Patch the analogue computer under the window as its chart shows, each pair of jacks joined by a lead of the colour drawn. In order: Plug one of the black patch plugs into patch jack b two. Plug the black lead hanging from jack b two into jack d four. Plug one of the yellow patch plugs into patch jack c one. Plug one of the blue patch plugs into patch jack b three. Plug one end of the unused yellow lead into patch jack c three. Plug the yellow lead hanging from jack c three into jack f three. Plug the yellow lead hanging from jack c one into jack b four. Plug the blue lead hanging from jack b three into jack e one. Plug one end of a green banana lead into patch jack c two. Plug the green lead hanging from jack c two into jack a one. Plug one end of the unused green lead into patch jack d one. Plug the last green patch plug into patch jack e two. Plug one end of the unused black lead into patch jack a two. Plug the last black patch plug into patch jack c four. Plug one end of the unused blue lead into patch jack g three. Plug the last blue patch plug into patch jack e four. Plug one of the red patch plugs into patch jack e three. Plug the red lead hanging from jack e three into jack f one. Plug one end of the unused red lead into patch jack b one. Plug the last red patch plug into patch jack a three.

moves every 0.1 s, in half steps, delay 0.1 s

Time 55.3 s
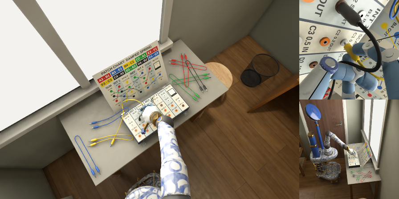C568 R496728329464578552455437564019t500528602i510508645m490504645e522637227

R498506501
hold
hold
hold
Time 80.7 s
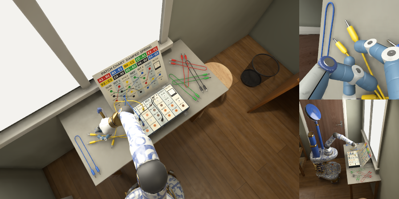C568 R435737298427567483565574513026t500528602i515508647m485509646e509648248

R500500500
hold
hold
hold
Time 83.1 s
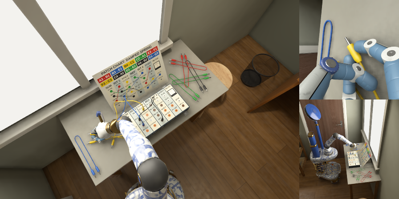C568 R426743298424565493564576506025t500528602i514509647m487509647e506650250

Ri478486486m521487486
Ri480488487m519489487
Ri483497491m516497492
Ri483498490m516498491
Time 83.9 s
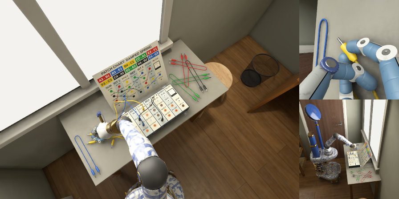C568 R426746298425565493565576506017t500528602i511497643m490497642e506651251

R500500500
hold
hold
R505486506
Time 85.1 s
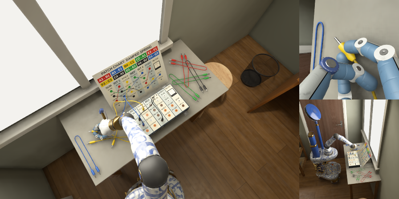C568 R429745302425565493565576506018t500528602i510495642m490495641e507651252

Ri514508502m486508502
Ri512507500m488507500
Ri514509501m487509501
Ri502506502m499506503
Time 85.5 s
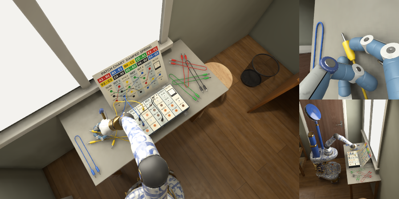C568 R429745302425565493565576506030t500528602i520501643m479501642e507651252

Ri495505503m505505504
Ri487505503m511504503
Ri481506501m517505502
Ri481509500m518507500
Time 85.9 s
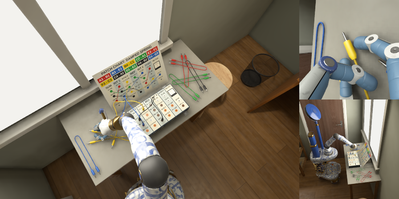C568 R429744302425565493565576506028t500528602i518504645m481504645e507651252

Ri488511501m514510501
Ri494512500m509511500
Ri500513498m505512497
hold
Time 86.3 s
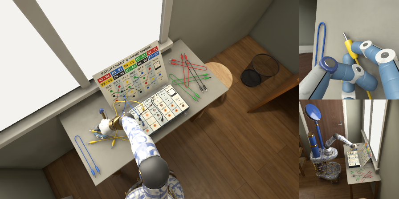C568 R429743302424565493565576506020t500528602i511506648m488506648e507651251

R500508500
R503492503i508499500m492500499
R509478505i511498501m488498500
R521472504i512494501m486495500
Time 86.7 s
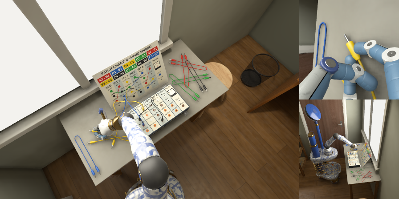C568 R429743302425565493565576506025t500528602i514510646m487510645e507651251

R534474502i501499501m498499501
R529484502i495502500m505502501
Ri493503500m508503501
R503500501i495502500
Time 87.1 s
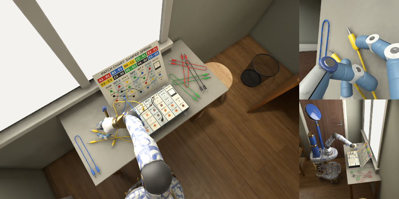C568 R435738303425565493565576506032t500528602i520507647m479507646e509648248

R500500500
R504498500
R513498501i499500500m501500500
R518498501
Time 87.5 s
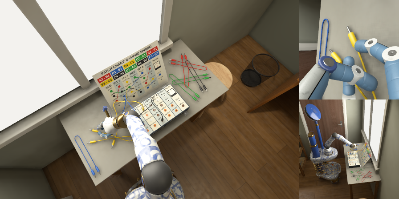C568 R436737303425565493565576506027t500528602i516509647m484509647e509648247

hold
hold
hold
R487502499500504500500
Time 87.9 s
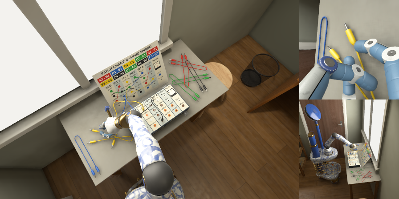C568 R438737303425565493565576506026t500528602i515509647m485509647e510647247

R473504499500510500500
R466506498500514500500
R466508498500516500500
R473518499500516500500
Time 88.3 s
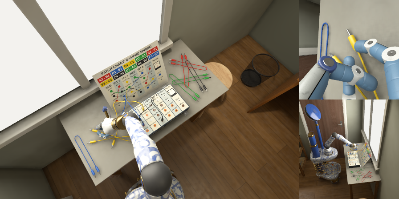C568 R432739303424565499565576501026t500528602i515509647m485509647e508647246

R483526497500514500500
R493530499
R497528499
R500518500500502500500
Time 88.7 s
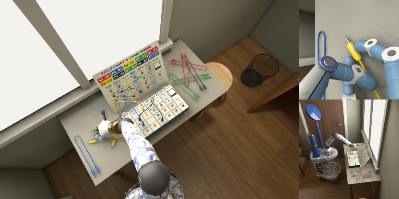C568 R429743303424565505565576496025t500528602i515508646m485508646e507648248

Ri501507502m500507502
R496510500i502513503m500513503
Ri502518504m499519504
Ri489507500m512507500
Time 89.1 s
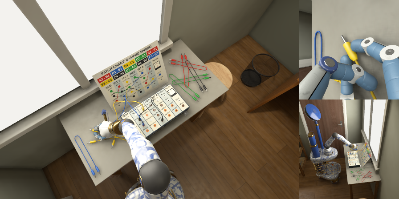C568 R429744303424565506565576495022t500528602i514504645m486504645e507648248

Ri477497489m525497487
hold
Ri481500491m520500490
Ri482503493m519503492
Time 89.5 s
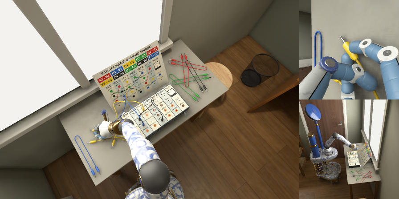C568 R429745303424565506565576495017t500528602i511501644m490501644e507649248

hold
hold
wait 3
R498486501
R498462501
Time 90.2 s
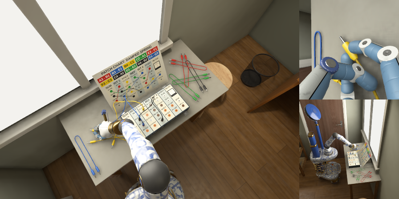C568 R429745303424565506565576495017t500528602i511501644m490502644e507649248

R499428498505498496500
R506402499509496491500
R530394504518492481500
R556398508524488471500
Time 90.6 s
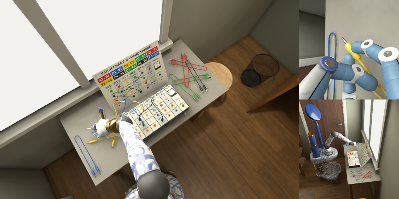C568 R429731303426567507568574499019t500528602i512505646m491506645e506642239

R581414510531484462500
R597428511535480456500
R604436512535478451500
R607440513532478450500
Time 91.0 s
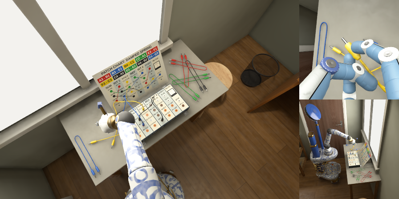C568 R446711305445582517583551522018t500528602i512505646m491506645e507635222

R608442515530478449500
R608442515528476446500
R608440515526476445500
R610442514523476444500
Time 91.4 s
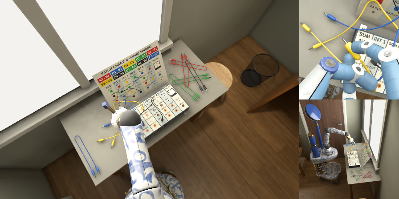C568 R473697309477592533588505547019t500528602i512505646m491506645e509632210

R609446513520476443500
R607456513518476442500
R598500513513476441500
R580552512511478442500
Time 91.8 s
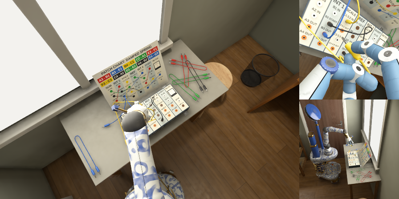C568 R497687313508589546571463559018t500528602i512505646m491506645e511631205

R547594507509482448500
R514616502508484455500
R498620501504488470500
R497608499502494484500
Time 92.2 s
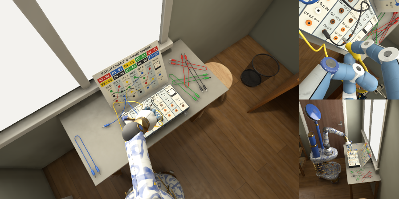C568 R506704314530579553548439563019t500528602i512505646m491506645e510631206

R499582498500496491500
R498554496
R499528498500500500500
hold
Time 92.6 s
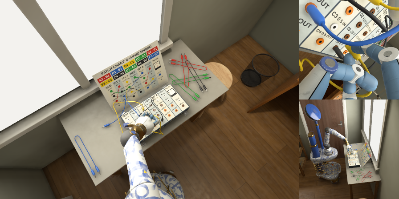C568 R506723314535576555541435564019t500528602i512505646m491506645e507633214

hold
hold
R500500500
R495502498
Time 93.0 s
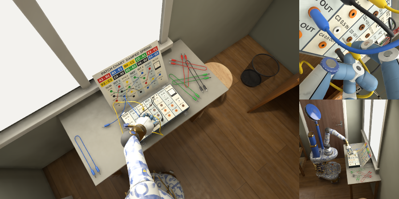C568 R506723314535576555541435564019t500528602i512505646m491506645e507633214

R491506495
R489506496
R489506496
hold
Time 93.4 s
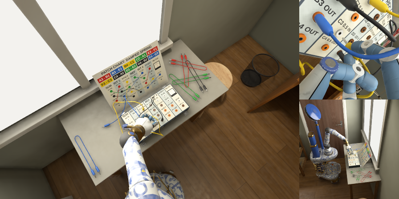C568 R504724313535576555541435564019t500528602i512505646m491506645e507633215

hold
hold
R500500500
hold
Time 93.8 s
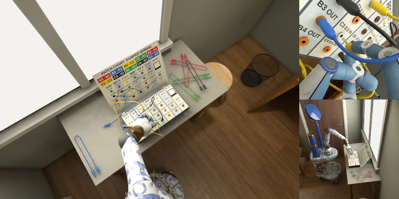C568 R504725313535576555541435564018t500528602i512505646m491506645e507633215

R500502500
R500506500
R500510500
R500510500
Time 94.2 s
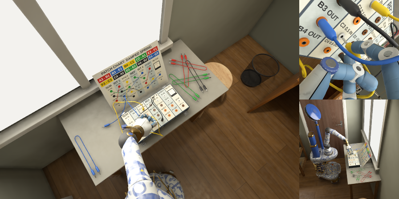C568 R503725313535576555541435564019t500528602i512505646m491506645e507633215

R501510502
R501510502
R500510500
R500512500
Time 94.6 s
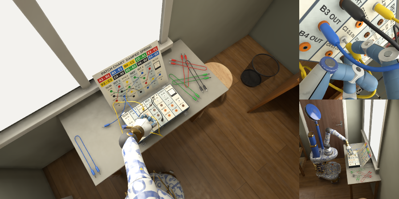C568 R504727313535576555541435564019t500528602i512506646m491507645e506633217

R500512500
R501510502
R500508500
hold
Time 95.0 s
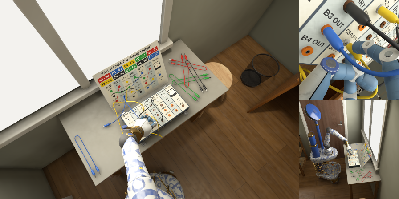C568 R503729313535576555541435564020t500528602i512507646m491507645e506633218

hold
hold
hold
Ri502501500m499502499
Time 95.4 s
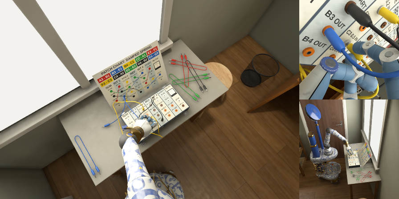C568 R503729313535576555541435564019t500528602i512508646m492508645e506634218

Ri503502500m489506498
Ri504503500m489506498
Rm489506498
Ri501500500m496501501
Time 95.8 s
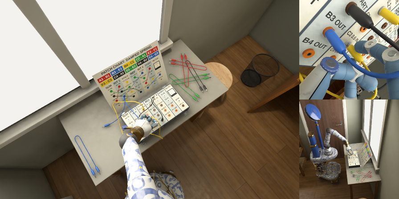C568 R503730313535576555541435564030t500528602i516510646m482513642e506634218

Ri499499500m502497503
Rm504495504
Ri499499500
hold
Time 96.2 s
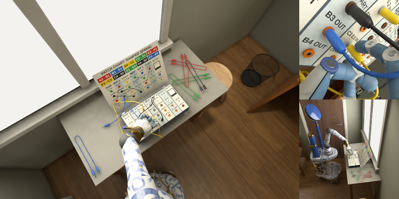C568 R503730313535576555541435564027t500528602i515509646m484510646e506634218

hold
Rm501499500
hold
hold
R501494502
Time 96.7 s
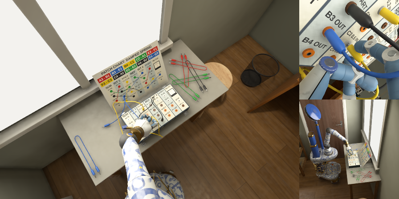C568 R503730313535576555541435564026t500528602i515509646m485509646e506634218

R502484504
R502476505
R501476506
R500484504
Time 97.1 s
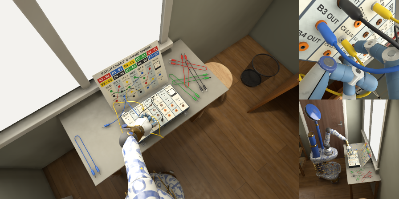C568 R504725314535576555541435564026t500528602i515509646m485509646e507633216

R501492502
hold
hold
hold
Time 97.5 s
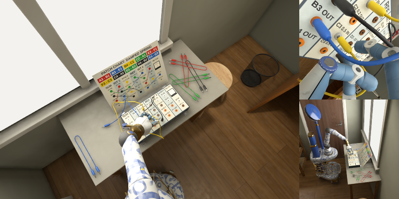C568 R504724314535576555541435564026t500528602i515509646m485509646e507633216

Ri488492496m513493496
Ri482489490m518489490
Rm516491491
Ri483491488m517491488
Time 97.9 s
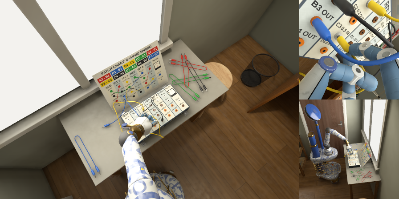C568 R504724315535576555541435564014t500528602i508503644m492503644e507633216

Ri478490482m522490483
hold
Ri479493484m521492484
hold
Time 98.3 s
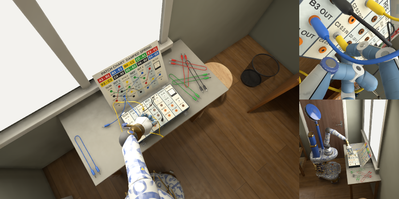C568 R504724315535576555541435564011t500528602i506500642m494500642e507633216

Rm520494485
hold
hold
R497512497
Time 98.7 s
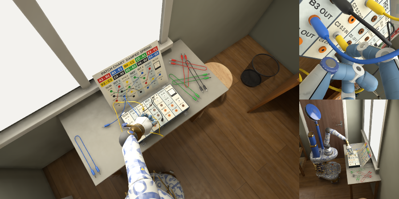C568 R504724315535576555541435564010t500528602i506501642m494501641e507633216

R497518499
R499524498
R499530498
R500532500
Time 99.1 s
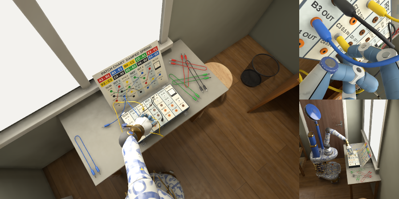C568 R504726315535576555541435564012t500529601i505504642m494504642e506633217

R500530500
R500530500
hold
hold
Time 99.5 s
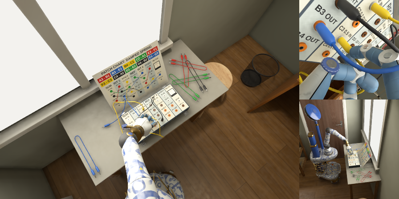C568 R504726314535575556541434563015t500529601i505507642m494506642e506633217

Ri483489488m517490489
Ri513507501m487507501
Ri511506498m489506498
Ri512504498m488504498
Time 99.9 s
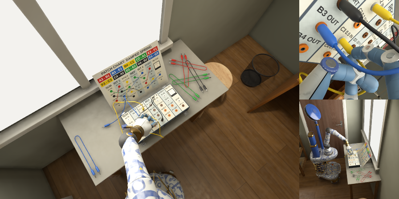C568 R503728314535576555541435564021t500529601i509511641m491510641e506633217

Ri512504499m486505498
Ri503500503m496501503
Ri497497504m504497504
Ri493495503m509494503
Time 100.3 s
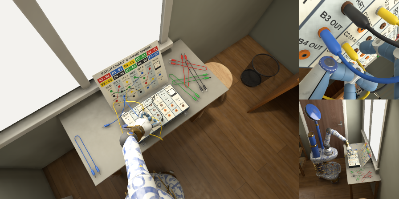C568 R504730314535576555541435564035t500528602i520513642m479514641e506634219

Ri496496503m505496503
Ri499498503m502498503
Ri500499502
hold
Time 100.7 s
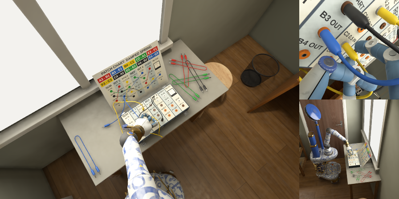C568 R504730314535576555541435564026t500528602i515509646m485509646e506634219

hold
hold
hold
hold
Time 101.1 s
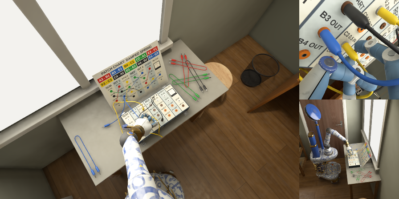C568 R504730314535576555541435564026t500528602i515509646m485509646e506634219

hold
hold
R499498498
R492484488
R485464476
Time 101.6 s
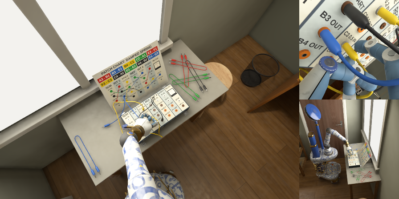C568 R504730314535576555541435564026t500528602i515509646m485509646e506634219

R480434470
R477414469500502504500
R467416466494512527500
R453430464489524553500
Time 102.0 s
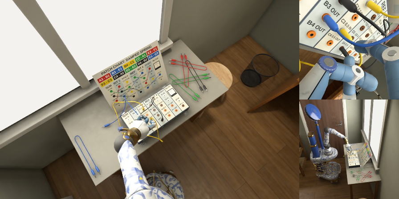C568 R500717308534577555542436564026t500528602i515509646m485509646e508631208

R437452458483534574500
R426472452479540584500
R421490452473540582500
R431506459471536572500
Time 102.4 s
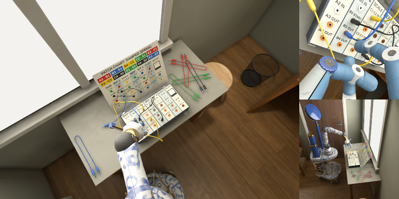C568 R484706297497592538583481552026t500528602i515509646m485509646e512631197

R458526475481522546500
R486536493492508517500
R497526499
hold
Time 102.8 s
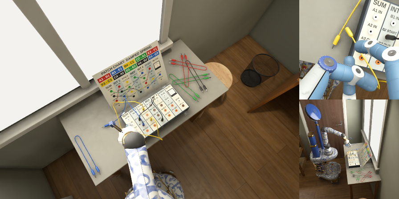C568 R476711292477593529591510541026t500528602i515509646m485509646e512631198

hold
hold
hold
R500500496513502499500
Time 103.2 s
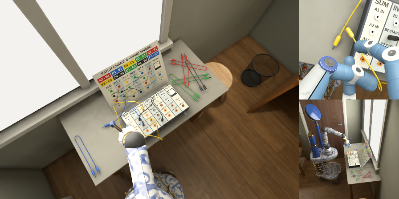C568 R475712292476593529591511541026t500528602i515509646m485509646e512631199

R500510491526504499500
R502548486534506498500
R503586488533506496500
R497580497521504497500
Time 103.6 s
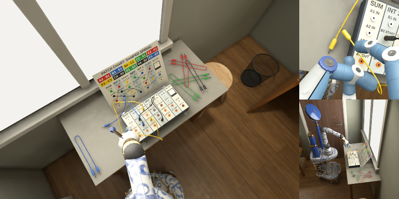C568 R476719291479586547592502539026t500528602i515509646m485509646e513631191

R491556509509502500500
R493528510
hold
R500500500
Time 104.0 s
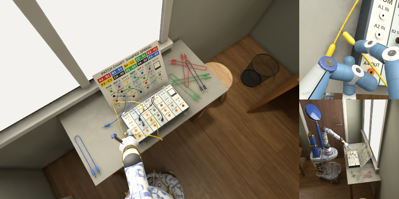C568 R475729292480582553593499537026t500528602i515509646m485509646e511631196

hold
hold
hold
R491512504
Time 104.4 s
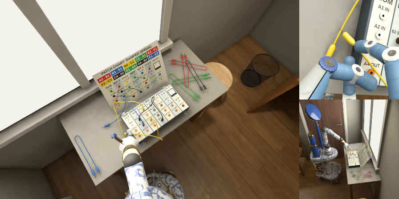C568 R475729292480582553593499537026t500528602i515509646m485509646e511631196

R484524509501498497500
R484528514
R487528515
R495526518
